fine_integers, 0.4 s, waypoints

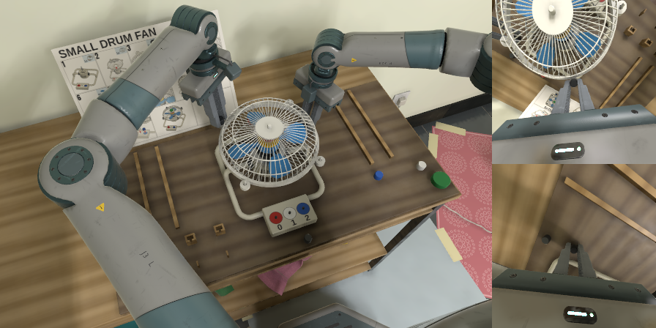R 687 -102 27, -3 9 -100, -94 -35 0, 18. L 696 151 154, -6 -7 -100, -64 77 -1, 18. Base. Camera 150 250 849, 49 -15 -86, -33 -94 -2
68749,-10211,2650,-25312,17661,1131,1759,69596,15072,15375,10435,-28788,662,1823,0,0,0

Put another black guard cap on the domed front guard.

68862,-10202,2567,-25339,17645,1127,19,69660,15103,15247,10448,-28790,436,38,0,-10,1
